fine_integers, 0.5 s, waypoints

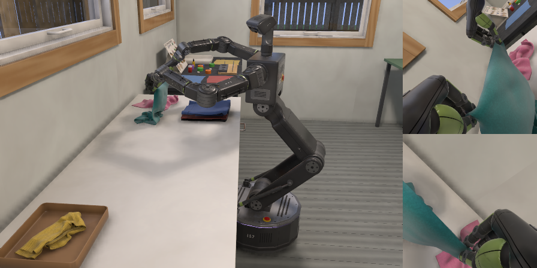R 614 33 1003, 3 -8 -100, 95 31 0, 0, tips 17 41 125, 22 54 126, 2 47 126, -13 47 122, -28 49 109. L 590 267 1008, 43 -21 -88, -49 76 -42, 0, tips 13 -47 123, 22 -51 126, 2 -47 126, -13 -47 122, -28 -49 109. Base. Camera -325 2002 1534, 32 -87 -38, -94 -34 0
61416,3333,100269,17998,24830,-782,0,1711,4144,12473,2179,5432,12649,213,4732,12552,-1257,4726,12176,-2757,4877,10944,59047,26662,100791,-8518,26084,-4820,0,1313,-4682,12268,2171,-5083,12572,202,-4748,12608,-1295,-4721,12205,-2781,-4933,10870,0,0,0

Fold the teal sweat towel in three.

61318,4228,107173,17244,25037,231,0,1956,7751,10488,1890,3159,11582,559,3684,11931,-1256,4788,12175,-2793,4956,10941,57884,27343,107570,-7971,27220,-3730,50,1955,-7814,10426,1862,-2935,11528,551,-3703,11961,-1294,-4714,12205,-2773,-4983,10917,11,6,-4
